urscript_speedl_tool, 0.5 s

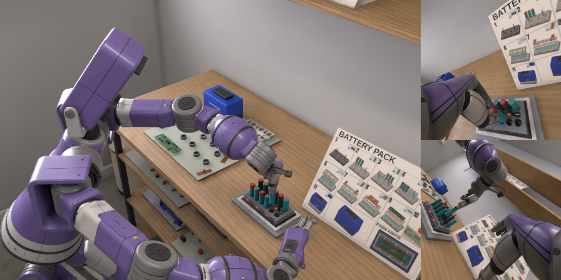R 223 954 861, 52 67 52, 15 -68 72, 96, tips 15 -12 123, 21 106 124, 4 106 125, -13 107 122. L 168 968 1108, -1 100 1, -40 1 -92, 6, tips 15 -32 125, 15 -60 126, 6 -45 64, -10 -42 57. Base. Camera 1105, -2 57 82, 100 3 0

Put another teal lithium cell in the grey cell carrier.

speedl(in_tool([0.000, 0.000, 0.000, 0.00, 0.00, 0.00]), a=5) # right
rq_move(0) # right
set_thumb([0.000, 0.000, 0.000]) # right
set_index([0.000, 0.000, 0.000]) # right
set_middle([0.000, 0.000, 0.000]) # right
set_ring([0.000, 0.000, 0.000]) # right
speedl(in_tool([0.000, 0.001, 0.031, 0.00, 0.00, 0.00]), a=5) # left
rq_move(255) # left
set_thumb([0.000, 0.000, 0.000]) # left
set_index([0.000, 0.000, 0.000]) # left
set_middle([0.000, 0.000, 0.000]) # left
set_ring([0.000, 0.000, 0.000]) # left
set_base([0.000, 0.000, 0.000])
